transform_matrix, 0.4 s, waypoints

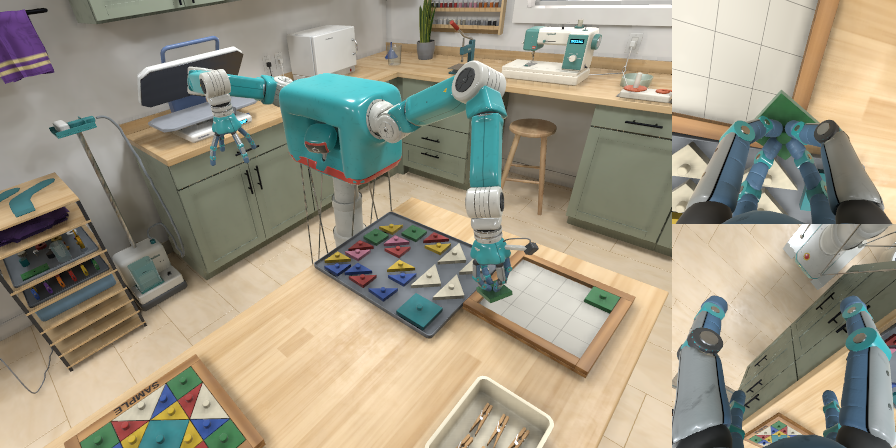R 417 -40 297, 0 0 -100, 0 100 0, 126, tips 0 -73 123, 72 0 123, 0 72 123, -72 0 123. L 226 745 92, 2 24 -97, 51 83 22, 10, tips 0 11 122, 11 0 122, 0 -12 122, -12 0 123. Base. Camera 922 1034 766, -53 -64 -56, -73 68 -10
right matrix: -1.000 0.002 -0.002 0.417 0.002 1.000 0.001 -0.040 0.002 0.001 -1.000 0.297; gripper: 0.126; thumb: 0.000 -0.073 0.123; index: 0.072 0.000 0.123; middle: 0.000 0.072 0.123; ring: -0.072 0.000 0.123
left matrix: -0.860 0.509 0.024 0.226 0.499 0.832 0.242 0.745 0.104 0.220 -0.970 0.092; gripper: 0.010; thumb: 0.000 0.011 0.122; index: 0.011 0.000 0.122; middle: 0.000 -0.012 0.122; ring: -0.012 0.000 0.123
base: 0.000 0.000 0.000

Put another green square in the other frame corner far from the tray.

left matrix: -0.984 0.176 0.030 0.213 0.175 0.920 0.351 0.883 0.034 0.350 -0.936 0.088; gripper: 0.000; thumb: 0.000 0.006 0.120; index: 0.004 0.000 0.118; middle: 0.000 -0.004 0.118; ring: -0.004 0.000 0.118
